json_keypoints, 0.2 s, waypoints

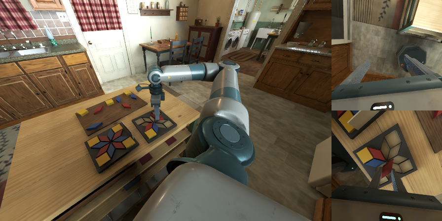R 396 -464 74, 1 -1 -100, 53 -85 1, 33. L 377 438 259, 0 0 -100, 0 -100 0, 128. Base. Head -59 41. Camera 97 -72 539, 39 -64 -66, -85 -52 0
{"right": {"points": [394.5, -463.7, 193.6, 381.4, -441.7, 73.4, 409.6, -487.1, 73.9]}, "left": {"points": [377.0, 438.3, 378.6, 376.8, 364.3, 258.6, 376.7, 512.3, 258.5]}, "base": [0.0, 0.0, 0.000], "head": [-1.021, 0.714]}

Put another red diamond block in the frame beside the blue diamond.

{"right": {"points": [367.2, -453.6, 187.2, 357.5, -433.6, 67.2, 376.6, -473.8, 67.2]}, "left": {"points": [376.9, 438.3, 378.6, 376.9, 364.2, 258.7, 376.7, 512.2, 258.6]}, "base": [0.0, 0.0, 0.001]}
